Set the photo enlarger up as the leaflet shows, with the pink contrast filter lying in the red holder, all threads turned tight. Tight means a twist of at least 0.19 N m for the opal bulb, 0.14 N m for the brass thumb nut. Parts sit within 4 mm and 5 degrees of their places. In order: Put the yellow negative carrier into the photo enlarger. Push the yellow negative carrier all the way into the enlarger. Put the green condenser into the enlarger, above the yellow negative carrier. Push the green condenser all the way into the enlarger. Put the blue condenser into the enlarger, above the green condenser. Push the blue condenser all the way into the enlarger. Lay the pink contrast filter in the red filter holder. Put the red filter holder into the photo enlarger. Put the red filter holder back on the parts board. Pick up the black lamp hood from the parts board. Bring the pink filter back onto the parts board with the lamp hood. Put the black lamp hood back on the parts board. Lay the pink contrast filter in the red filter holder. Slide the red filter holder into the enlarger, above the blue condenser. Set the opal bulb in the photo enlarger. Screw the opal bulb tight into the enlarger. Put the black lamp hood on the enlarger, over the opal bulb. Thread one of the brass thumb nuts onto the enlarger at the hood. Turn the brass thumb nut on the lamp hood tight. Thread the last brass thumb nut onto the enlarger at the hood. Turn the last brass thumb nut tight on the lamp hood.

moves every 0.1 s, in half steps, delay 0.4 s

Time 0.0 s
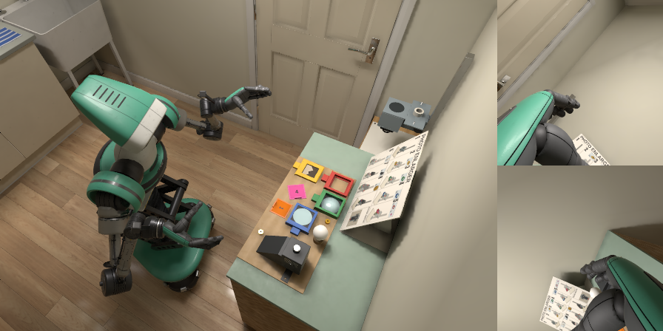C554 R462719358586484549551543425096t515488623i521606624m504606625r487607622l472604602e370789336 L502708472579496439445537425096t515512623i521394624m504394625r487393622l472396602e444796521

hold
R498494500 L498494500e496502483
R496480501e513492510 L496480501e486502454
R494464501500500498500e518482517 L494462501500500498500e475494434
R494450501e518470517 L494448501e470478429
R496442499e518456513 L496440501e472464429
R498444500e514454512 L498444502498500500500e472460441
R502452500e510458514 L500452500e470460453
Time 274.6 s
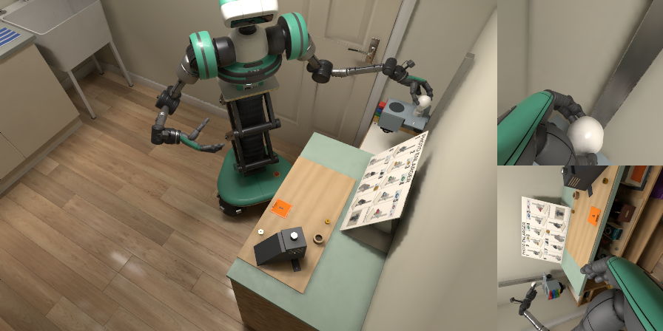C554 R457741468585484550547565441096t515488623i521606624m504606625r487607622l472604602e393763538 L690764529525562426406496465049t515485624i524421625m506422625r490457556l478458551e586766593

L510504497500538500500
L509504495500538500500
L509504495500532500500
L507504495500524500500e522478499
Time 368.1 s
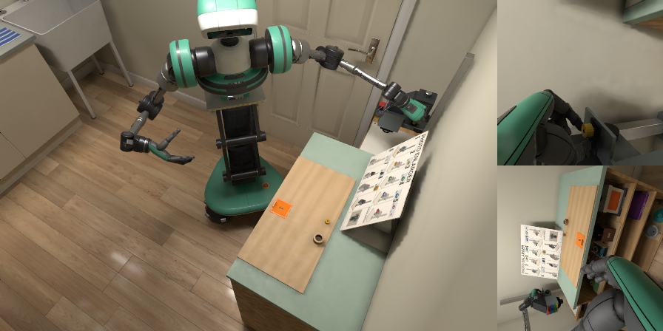C554 R428741454590484540541565436096t515488623i521606624m504606625r487607622l472604602e372763530 L681778513553576536442502581008t514467624i515433626m506456574r490460566l478461559e588739581

L489500476i502516497
L512498475i502512498
L527502480i500501500
L536500487i499496501
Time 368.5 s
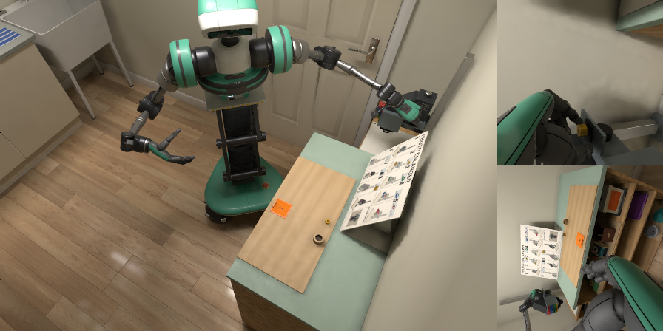C554 R428741453590484540540565436096t515488623i521606624m504606625r487607622l472604602e372763530 L676778512553576536442502581013t515470625i514427626m506456574r490460566l478461559e587740582

L535498495i499495501
L532498503
L535502511
L527504522t495490498
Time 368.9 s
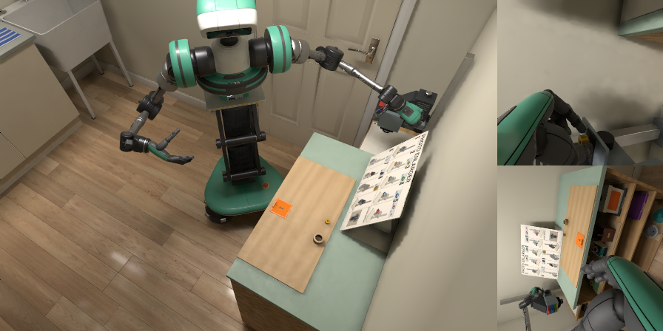C554 R428741454590484540541565436096t515488623i521606624m504606625r487607622l472604602e372763530 L680778508553577537442501581008t515471625i516439625m506456574r490460566l478461559e590738577

L512502528t496487497
L486500524t498489497
L469498516t500496499
L464496509t501502501e484510524
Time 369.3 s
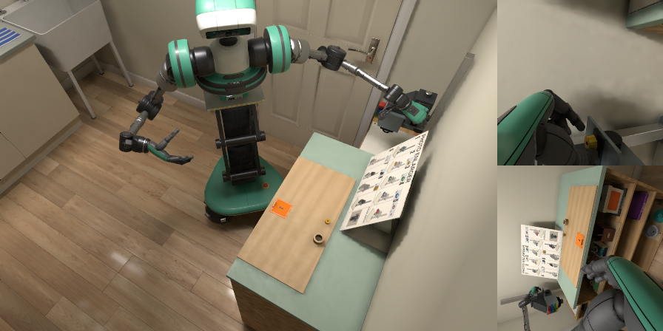C554 R427741454590484540541565436096t515488623i521606624m504606625r487607622l472604602e372763530 L685778510553577537441501581015t516477625i515437625m506456574r490460566l478461559e591736576

L469498508e487506522
L469502502t501503501
L467502491i501509498
L473500480i502514498
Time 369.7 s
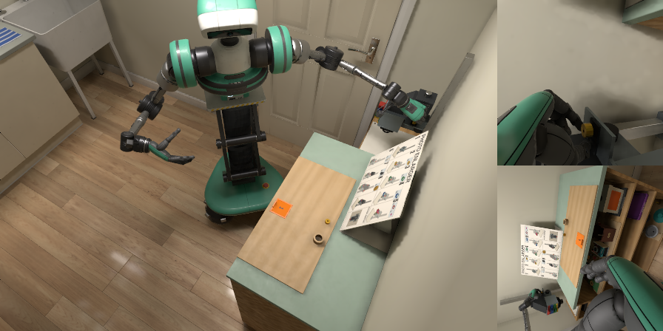C554 R428741454590484540541565436096t515488623i521606624m504606625r487607622l472604602e372763530 L681778513553576536442502581008t514468623i515433626m506456574r490460566l478461559e588739581

L488498474i502516497
L512498475i502513498
L527502480i500502500
L536502487i499496501
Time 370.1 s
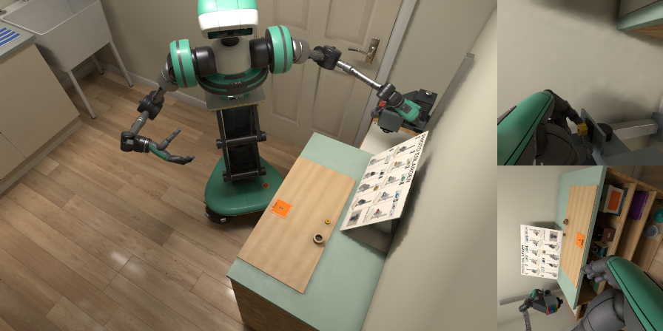C554 R428741454590484540540565436096t515488623i521606624m504606625r487607622l472604602e372763530 L676778512553576536442502581014t515470624i514427626m506456574r490460566l478461559e587740583

L535498495i499495501
L534498503
L535502511
L527504522t495490498i500499500
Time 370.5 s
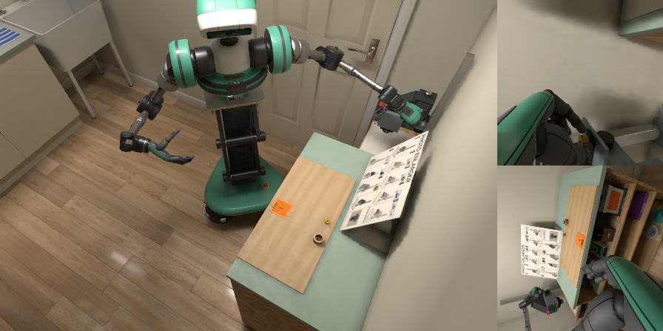C554 R428741454590484540541565436096t515488623i521606624m504606625r487607622l472604602e372763530 L680778508553577537442502581008t515471624i516439625m506456574r490460566l478461559e590738577

L514504528t495486498
L501500522t498488498
Lt500496499
Lt501502500
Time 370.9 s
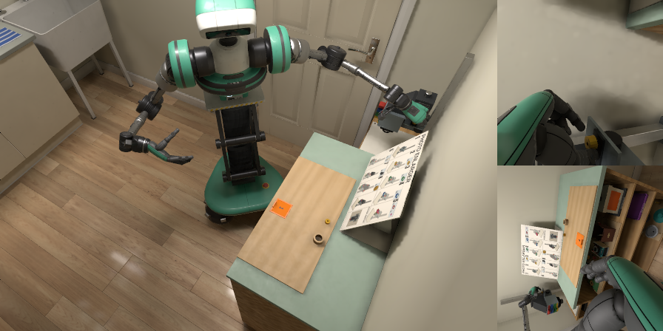C554 R427741454590483540541565436096t515488623i521606624m504606625r487607622l472604602e372763530 L684778509553576537441501581018t517480626i515437625m506456574r490460566l478461559e592736575

hold
L500502500t501503501
L490502503
L475502506
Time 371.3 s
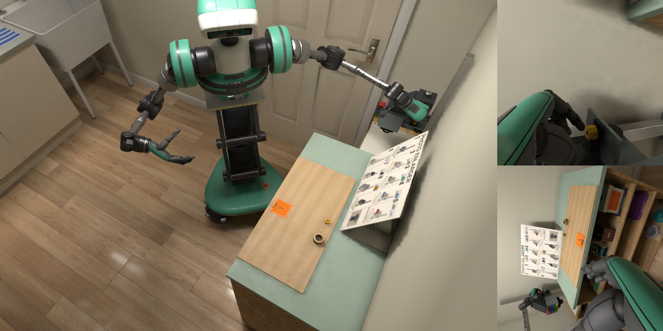C554 R428741454590484540541565436096t515488623i521606624m504606625r487607622l472604602e372763530 L685778512553577536442502581006t514467623i515436625m506456574r490460566l478461559e590737578

L466500509
L467498507
L467500501e490506517
L467500491i501509499e492502511
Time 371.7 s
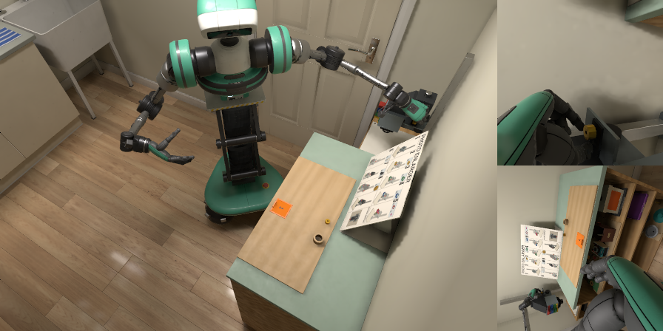C554 R428741454590484540540565436096t515488623i521606624m504606625r487607622l472604602e372763530 L683779513553577537442502581009t515470624i515436625m506456574r490460566l478461559e589739579

L475500480i502514498
L490498474i502517497
L512498475i502514497
L527500480i500502500
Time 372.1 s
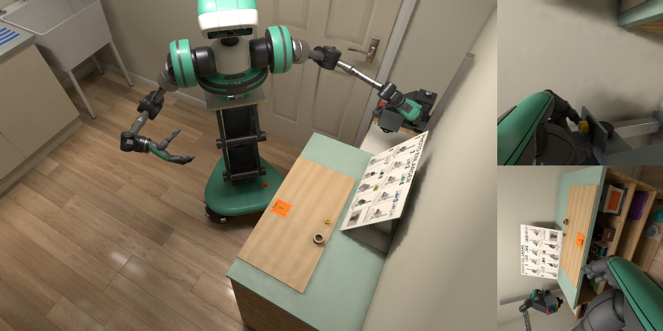C554 R428741454590484540540565436096t515488623i521606624m504606625r487607622l472604602e372763530 L677779513553576536442502581015t515470624i514424627m506456574r490460566l478461559e587741583

L534502487i499496501
L535500495
L534498503
L535500511i500498500
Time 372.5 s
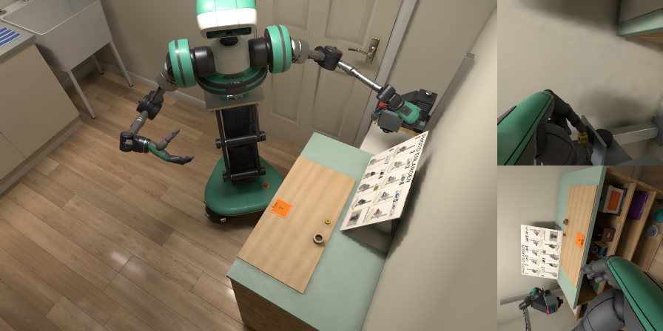C554 R428741454590484540541565436096t515488623i521606624m504606625r487607622l472604602e372763530 L678778508553576537441502581006t515470624i516441624m506456574r490460566l478461559e589739579

L527502520t496489498
L510502528t497487498
L486500524t499489498
L469498516t500497499
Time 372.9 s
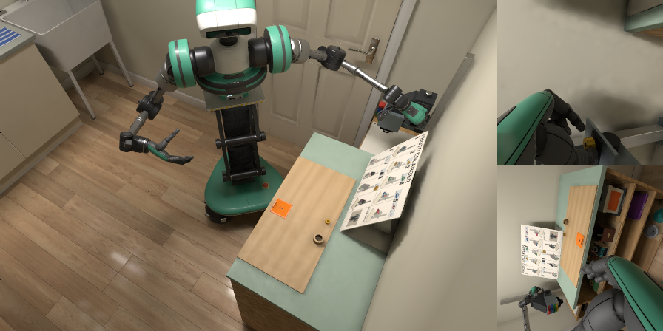C554 R427741454590483540541565436096t515488623i521606624m504606625r487607622l472604602e372763530 L684778509553576537441501581018t517480626i515437625m506456574r490460566l478461559e591736575

L464496509t501502500
L467500507
L467502501t501503501
L467500491i501509499
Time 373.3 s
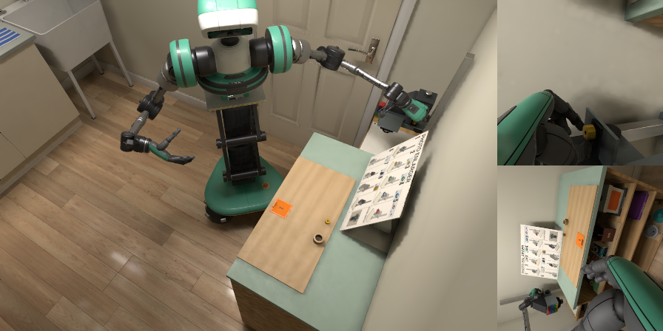C554 R428741454590484540540565436096t515488623i521606624m504606625r487607622l472604602e372763530 L684778513553577536442502581006t514467624i515436625m506456574r490460566l478461559e590738578

L477500480i502514498e504496499
L490498474i502517497
L512498475i502513497
L527500480i500502500
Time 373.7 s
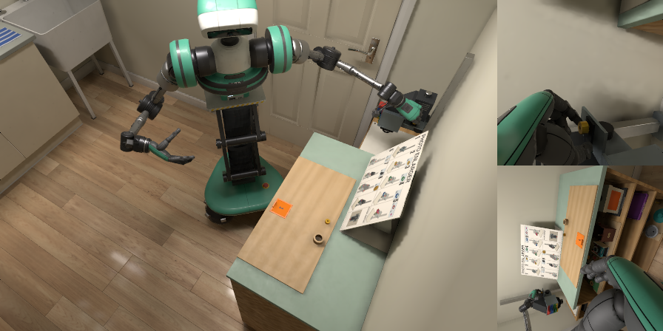C554 R428741454590484540540565436096t515488623i521606624m504606625r487607622l472604602e372763530 L677778513553576536442502581015t515470624i514425627m506456574r490460566l478461559e586741582

L536502487i499496501
L535500495
L534498503
L535502511t497494499
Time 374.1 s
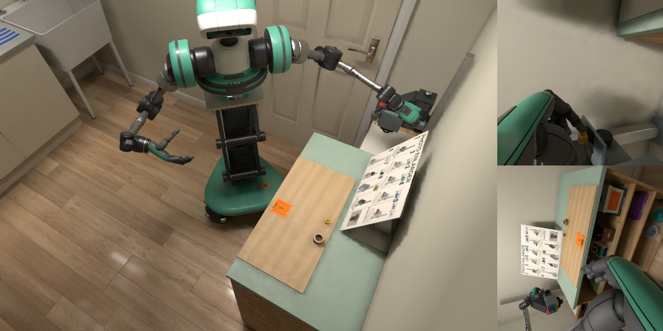C554 R428741454590484540541565436096t515488623i521606624m504606625r487607622l472604602e372763530 L678778508553576537441502581007t515471624i516441624m506456574r490460566l478461559e589739579

L525502522t496489498i500499500
L508502527t497487498
L486500524t499489498
L471498516t500497499
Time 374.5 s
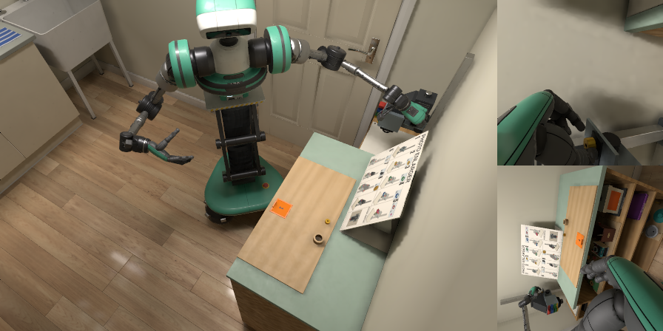C554 R427741454590483540541565436096t515488623i521606624m504606625r487607622l472604602e372763530 L684778509553576537441501581018t517480626i515437625m506456574r490460566l478461559e592736575

L466496509t501502500
L467500507
L467502501t501503501
L467500491i501509499
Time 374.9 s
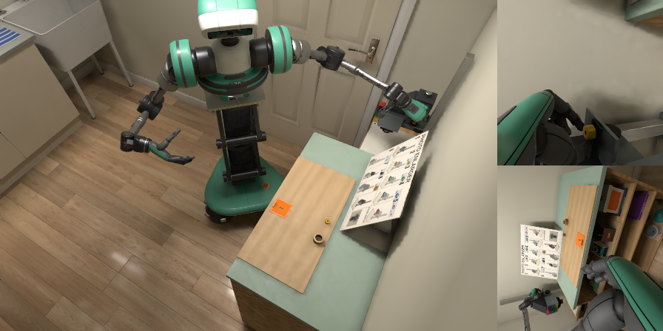C554 R428741454590484540541565436096t515488623i521606624m504606625r487607622l472604602e372763530 L683778513553577536442502581006t514467624i515436625m506456574r490460566l478461559e589739579

L475500480i502514498
L490500474i502517498e512488488
L512498475i502514497
L527500480i500502500
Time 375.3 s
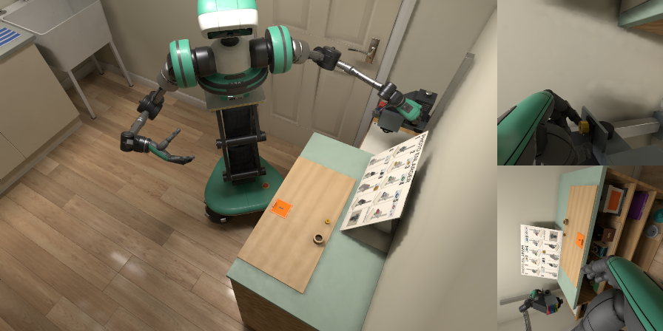C554 R428741454590484540540565436096t515488623i521606624m504606625r487607622l472604602e372763530 L677778513553576536442502581015t515471624i514425627m506456574r490460566l478461559e586741582

L534502487i500496501
L535500495i499494501
L534498503
L535500511t497494499
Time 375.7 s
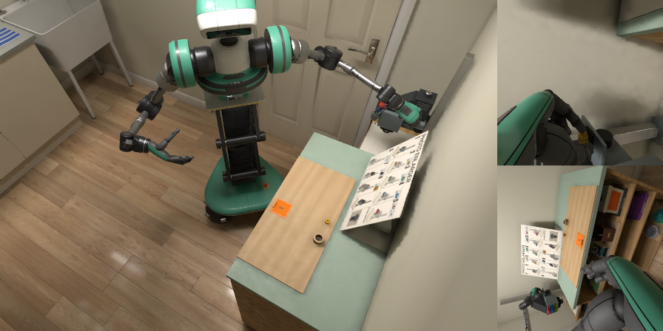C554 R428741454590484540541565436096t515488623i521606624m504606625r487607622l472604602e372763530 L677778509553576537442502581007t515471624i516441624m506456574r490460566l478461559e588739580

L525502520t496489498
L510502526t497487498
L501500522t499489498
Lt500496499
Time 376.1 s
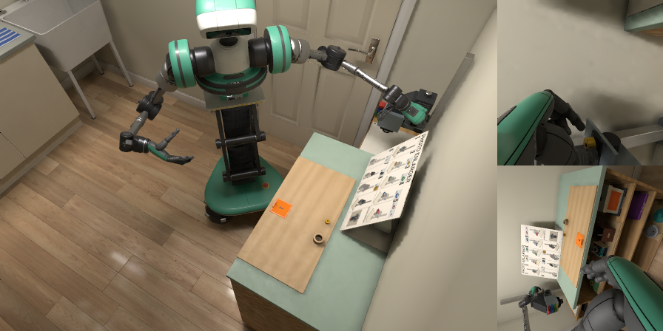C554 R427741454590483540541565436096t515488623i521606624m504606625r487607622l472604602e372763530 L684778509553576537441501581019t517480626i515436625m506456574r490460566l478461559e592736575

L498496502t501502500
Lt501504501
L498502500
L488502502
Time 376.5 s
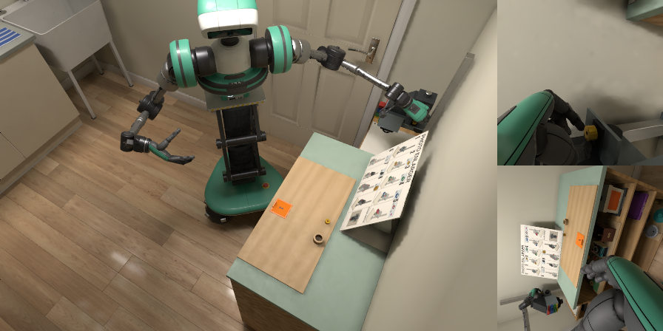C554 R428741454590484540541565436096t515488623i521606624m504606625r487607622l472604602e372763530 L685778513553577536442502581006t514467624i515436625m506456574r490460566l478461559e590737578

L473502506
L466500509
L467498507
L468500499
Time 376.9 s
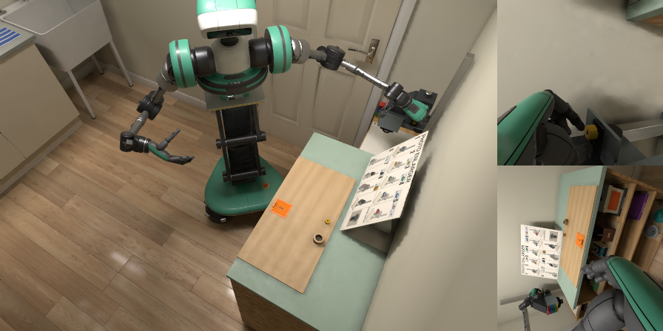C554 R428741454590484540541565436096t515488623i521606624m504606625r487607622l472604602e372763530 L684778513553577536442502581009t515471624i515436625m506456574r490460566l478461559e590738578

L467500491i501509499
L475500480i502514498
L489498476i502516498
L512498475i502514497
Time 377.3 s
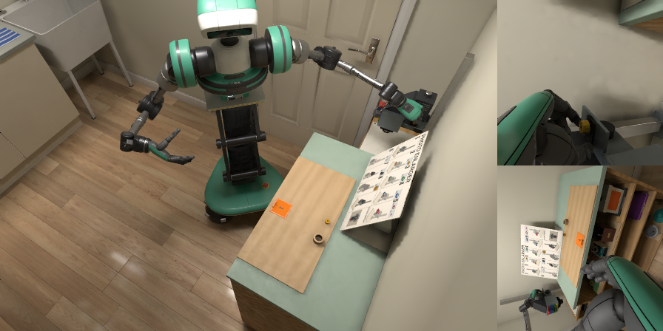C554 R428741454590484540540565436096t515488623i521606624m504606625r487607622l472604602e372763530 L679779514553576536442502581015t515471624i513425627m506456574r490460566l478461559e587741582

L527500480i500502500e522480475
L536502487i499497501e522476477
L535500495i499495501
L534498503
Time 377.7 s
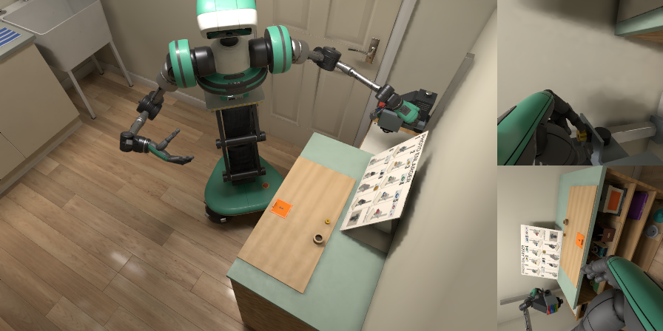C554 R428741454590484540541565436096t515488623i521606624m504606625r487607622l472604602e372763530 L676778509553576537442502581008t515471625i516440625m506456574r490460566l478461559e588740580

L535500509t498494499i500498500
L525502520t497489498
L508502527t497487497
L486502524t499488498
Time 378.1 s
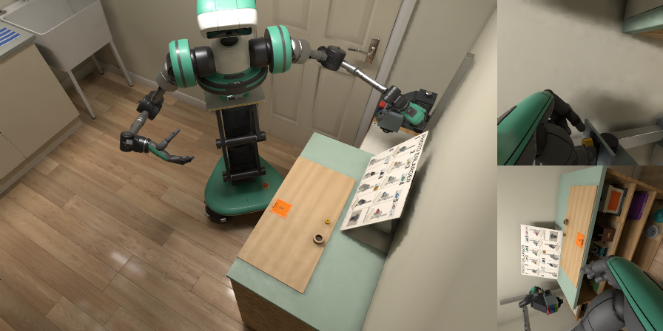C554 R427741454590483540541565436096t515488623i521606624m504606625r487607622l472604602e372763530 L682778508553577537441501581018t518479626i515437625m506456574r490460566l478461559e591736576

L469498516t500496499
L464496509t501502501
L467498507
L470502500
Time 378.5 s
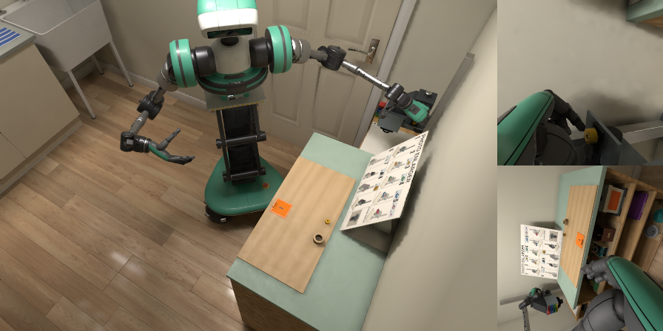C554 R428741454590484540540565436096t515488623i521606624m504606625r487607622l472604602e372763530 L685779512553577536442502581007t514468623i515436625m506456574r490460566l478461559e590738578

L467500491t500502500i501509498
L474500482t500501500i502514498
L489498476i502516497
L512498475i502513497
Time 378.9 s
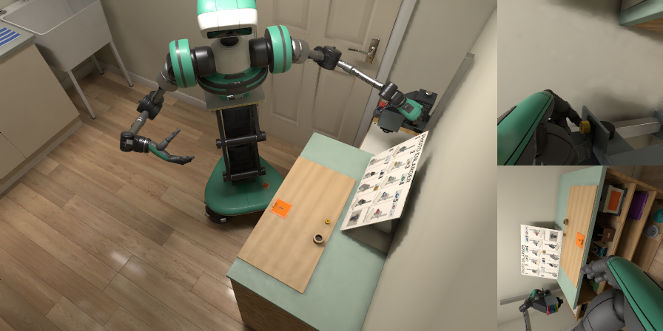C554 R428741454590484540540565436096t515488623i521606624m504606625r487607622l472604602e372763530 L679779514553576536442502581014t515470624i514425627m506456574r490460566l478461559e587741582

L527500480i500502499
L536502487i499496501
L535500495
L534498503i499496501e514482488
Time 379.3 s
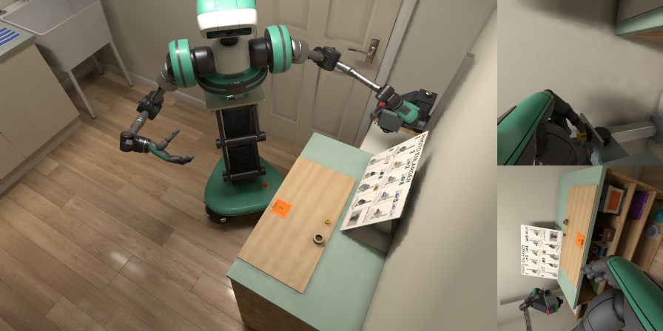C554 R428741454590484540541565436096t515488623i521606624m504606625r487607622l472604602e372763530 L676778509553576537442502581007t515471624i516440624m506456574r490460566l478461559e588740580

L535500511t497494499e511484492
L527504522t496489498
L510502526t497487498
L486502524t499489498
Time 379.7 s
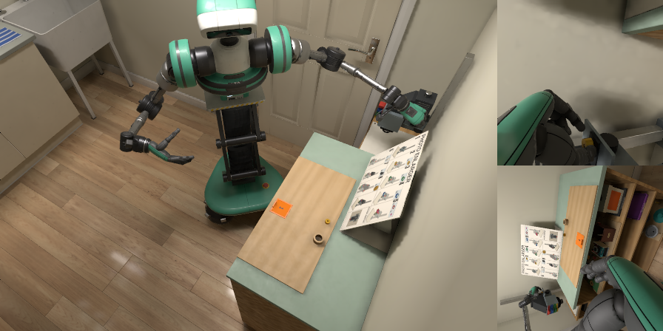C554 R427741454590483540541565436096t515488623i521606624m504606625r487607622l472604602e372763530 L682778508553577537441501581018t518479626i515437625m506456574r490460566l478461559e591737576

L469496516t500497500
L464496511t501502500
L467498507t501504501
L468502499
